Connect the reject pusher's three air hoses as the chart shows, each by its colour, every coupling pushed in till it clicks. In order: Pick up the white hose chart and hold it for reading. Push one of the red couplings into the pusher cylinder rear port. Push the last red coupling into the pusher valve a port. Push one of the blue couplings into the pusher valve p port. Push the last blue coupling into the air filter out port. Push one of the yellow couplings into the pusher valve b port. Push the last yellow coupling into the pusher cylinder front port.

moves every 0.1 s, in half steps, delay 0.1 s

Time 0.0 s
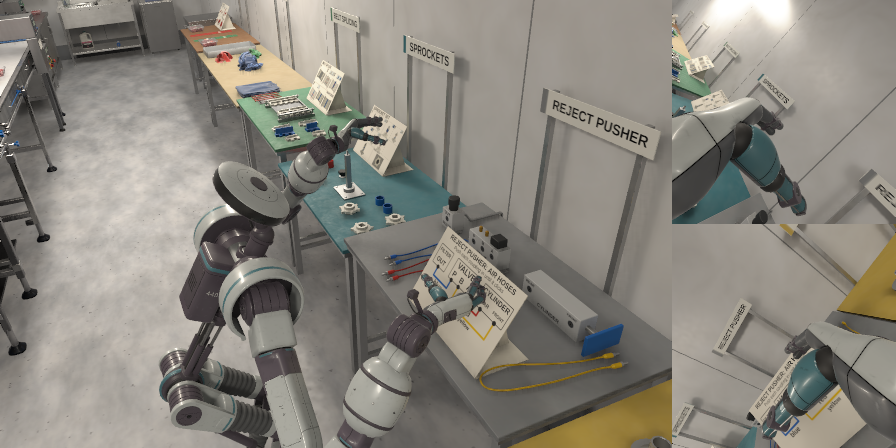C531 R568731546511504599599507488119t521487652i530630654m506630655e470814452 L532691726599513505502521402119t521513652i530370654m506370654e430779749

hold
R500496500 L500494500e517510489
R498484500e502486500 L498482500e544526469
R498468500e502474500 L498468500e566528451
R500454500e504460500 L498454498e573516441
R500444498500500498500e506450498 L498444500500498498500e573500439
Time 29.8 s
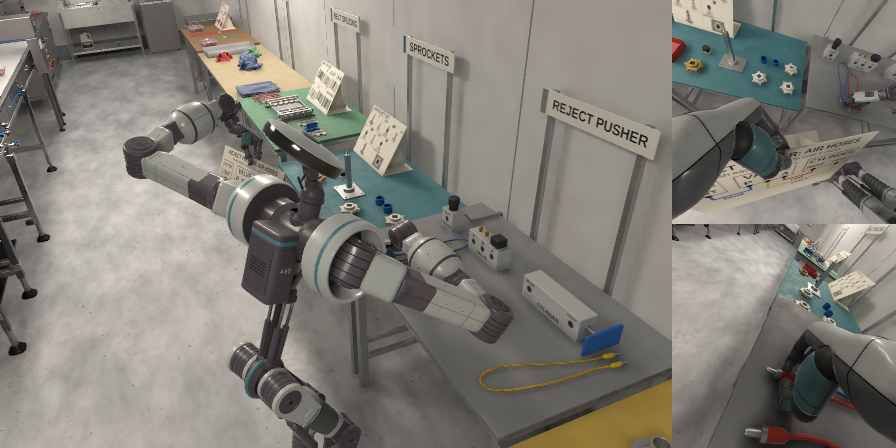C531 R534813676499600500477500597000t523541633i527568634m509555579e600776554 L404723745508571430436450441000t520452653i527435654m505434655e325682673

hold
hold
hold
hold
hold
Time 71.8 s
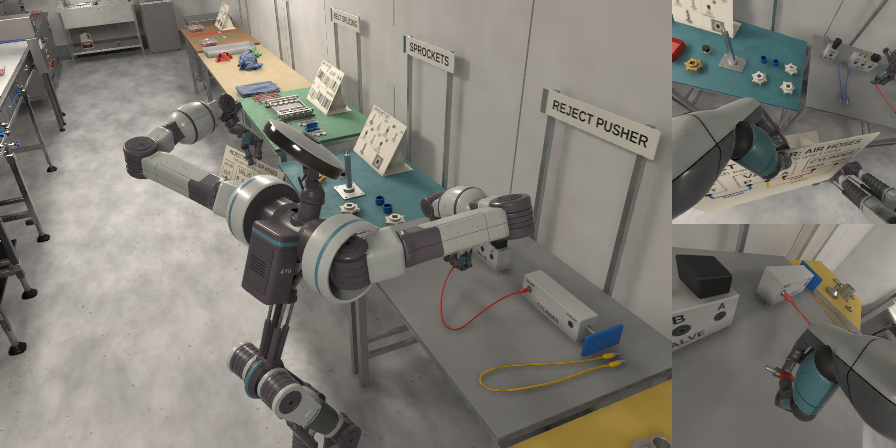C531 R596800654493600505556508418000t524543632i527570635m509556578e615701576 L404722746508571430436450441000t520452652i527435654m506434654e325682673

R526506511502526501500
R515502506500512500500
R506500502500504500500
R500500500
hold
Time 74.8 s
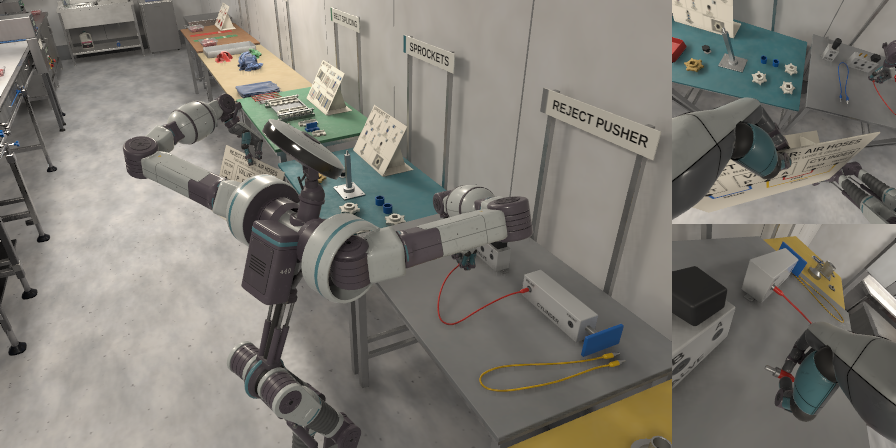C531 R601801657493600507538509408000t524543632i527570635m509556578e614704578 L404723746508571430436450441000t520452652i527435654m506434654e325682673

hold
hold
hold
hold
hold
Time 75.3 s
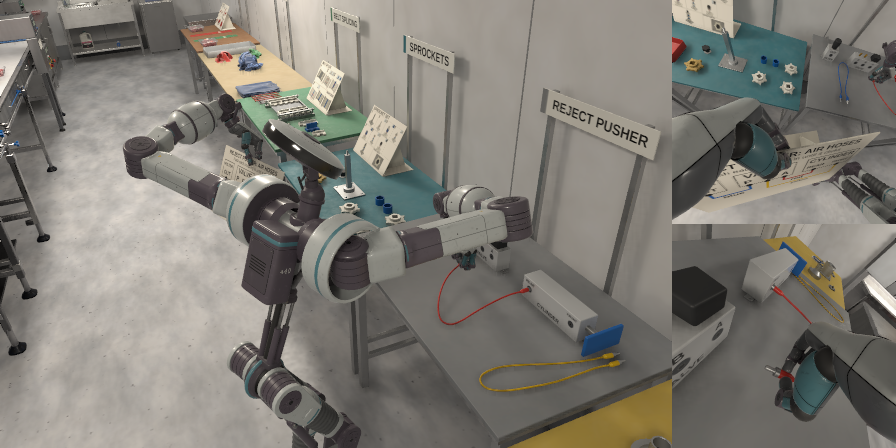C531 R601801657493600507538509408000t524543632i527570635m509556578e614704578 L404723746508571430436450441000t520452652i527435654m506434654e325682673

R520502508500504500500
R541504515500508500500
R561506521501512498500
R568508524501512498500
R564506524501510498500
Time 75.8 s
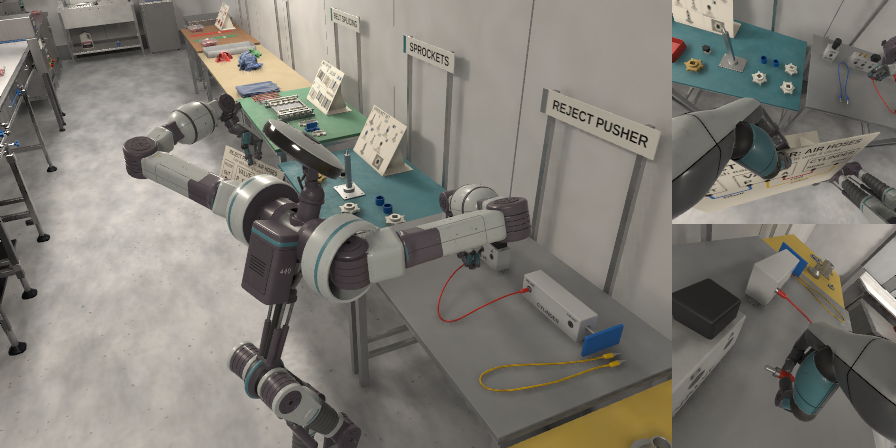C531 R608802660493600507533509406000t524543632i527570635m509556578e614706579 L404723745508571430436450441000t520452652i527435654m506434654e325682673

R553504520501508498500
R540500514
R530500510
R523500507
R517500507
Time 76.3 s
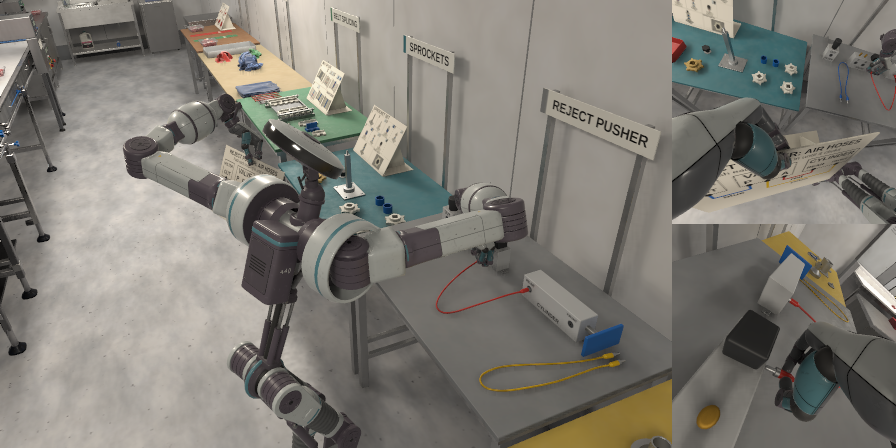C531 R621803665494600507528509404000t524543632i527570635m509556578e613708583 L404723746508571430436450441000t520452652i527435654m506434654e325682673

R513500505
R509500504
hold
hold
R502500501
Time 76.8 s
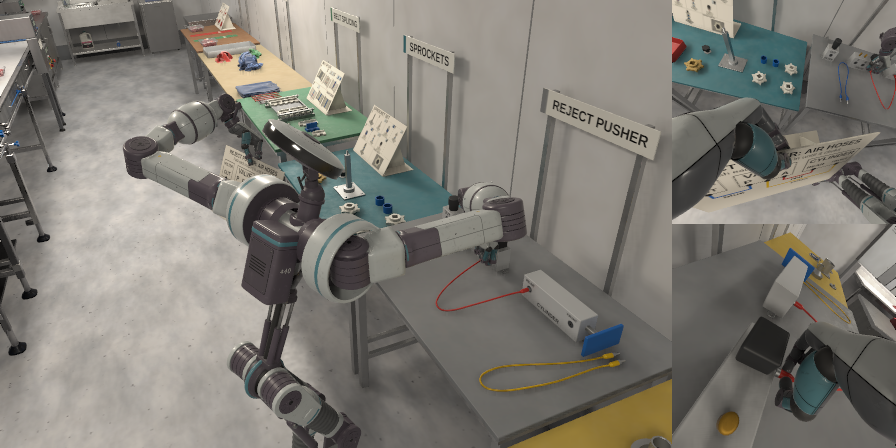C531 R624803666495600507528509404000t524543632i527570635m509556578e613708584 L404723746508571430436450441000t520452652i527435654m506434654e325682673

hold
hold
hold
R506500502500502500500t503518491
R513500505
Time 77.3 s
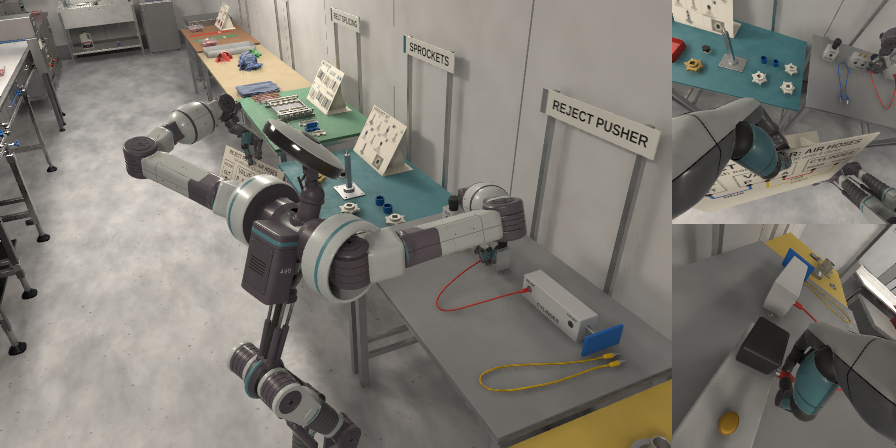C531 R624803666495600508528509404000t524543632i527570635m509556578e613708584 L404723745508571430436450441000t520452652i527435654m506434654e325682673

R518500508500504500500
R520500508499504502500
R520500508
R520500508500502500500
R518502508
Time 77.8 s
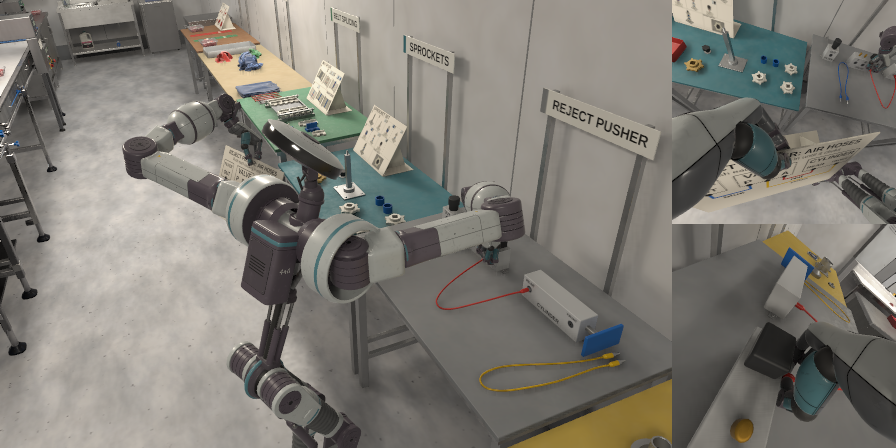C531 R626803667495600507525509404000t522543632i527570635m509556578e612709585 L404723745508571430436450441000t520452652i527435654m506434654e325682673

hold
hold
hold
R509502504t504513494i503486493
R506502502t501505498i501495498
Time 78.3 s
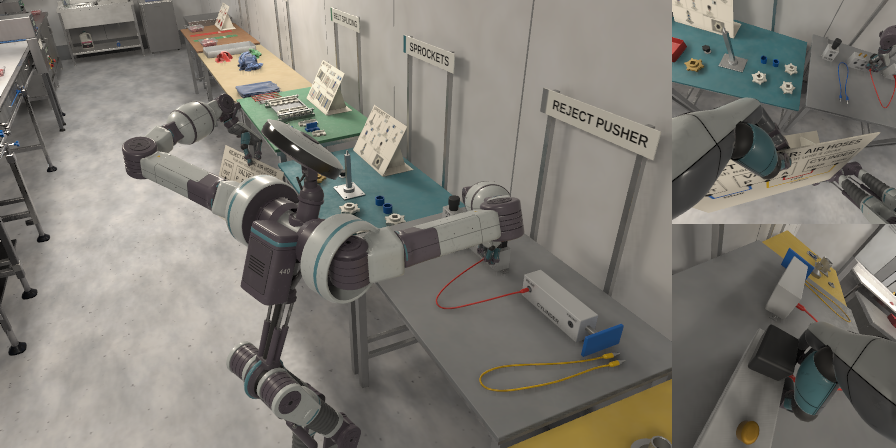C531 R627803667495600508525509403000t521543632i527570635m509556578e612709586 L404723745508571430436450441000t520452652i527435654m506434654e325682673

Rt500499500i499500500
R506502502i499500500
Rt501499500i500500499
R500500500i500500499
R497490501t501497500i500502499
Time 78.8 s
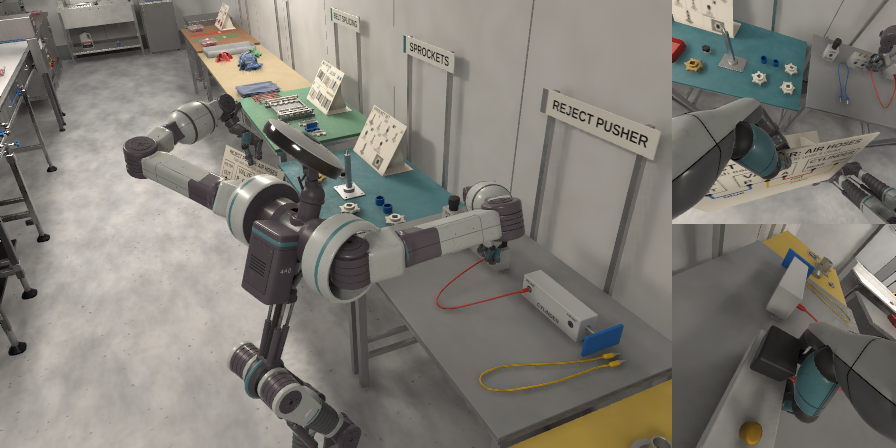C531 R628803668495600508525509403003t521541632i527572636m509556578e612709586 L404723746508571430436450441000t520452652i527435654m506434654e325682673

R496478500499496502500t502493500i499508499m500499504
R484458502499484502500t502489501i498513499m500498508
R471446503498470499500t502489501i498514500m500498509 Lt507468485m500512494
R453444509498454499500t501489501i498511500m500499509
R441454512498440499500t500490505i499509502m500500506
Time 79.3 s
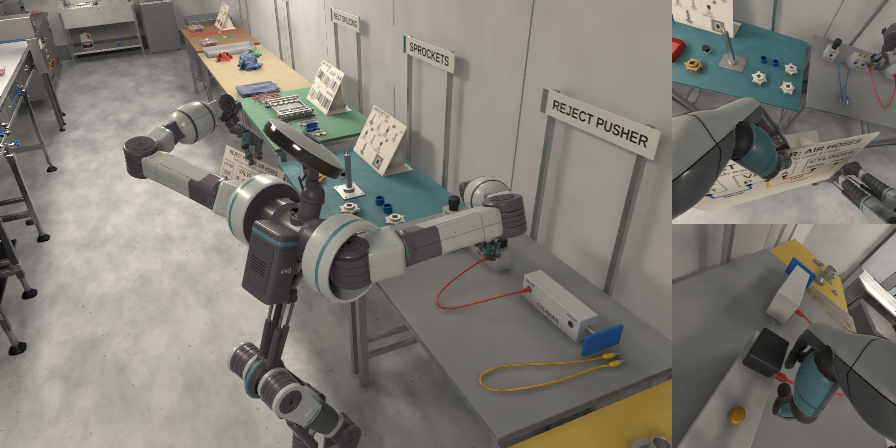C531 R625796668494600507535508407018t523531633i525585635m509554586e612704584 L404723746508571430436450441000t520452652i527435654m505434654e325682673

R433470516498434499500t497489511i498509508m500501504e497460497 Lm502509495
R432480517498432499500t497490515i497510513m500501502e496464498
R436486519499430502500t498492514i497510517e496468498
R440492520499430502500t502494509e498474495
R443494522500430500500t502497504e498476495 Lm501511495
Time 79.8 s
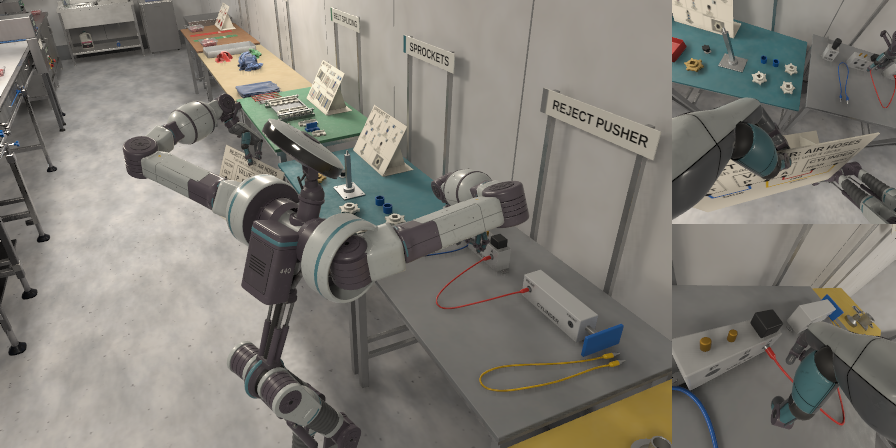C531 R609788672493600501579507440043t521515649i522602649m509555592e612694583 L404723746508571430436450442000t520452652i527435654m505433654e325682673

R443498524500430500500t502499502
R444502525502430501500
R445502527502430501500
R448506526502430501500t498500500
R450506527504430502500
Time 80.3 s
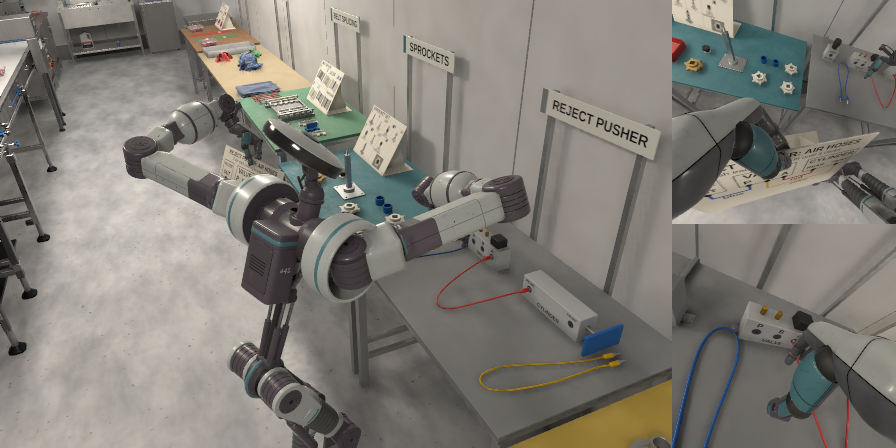C531 R594788677494600496600506497047t523512654i521604655m509555592e611690582 L404723746508571430436450442000t520452652i527435654m505434654e324682673

R450506527504430502500e506496481
R451506529504430502500e504494484
R451506529504430502500e504496484
R451508529506430502500e505500483
R449508529506430502500
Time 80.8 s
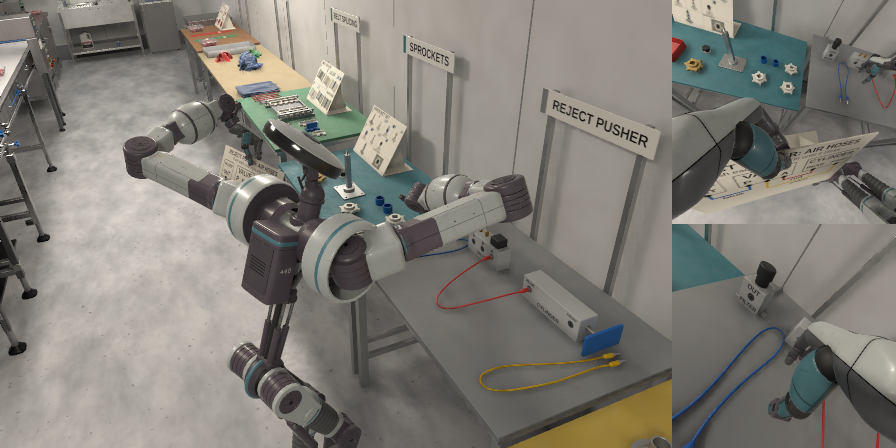C531 R582789684497600494583506555047t521512654i521604655m509555592e612688579 L404723745508571430436450441000t520452652i527435654m505434654e325682673

R449510529506430502500
R448508531506430502500
R448508531505432504500
R444506531505432504500e497496507
R441508532505432504500e492488518
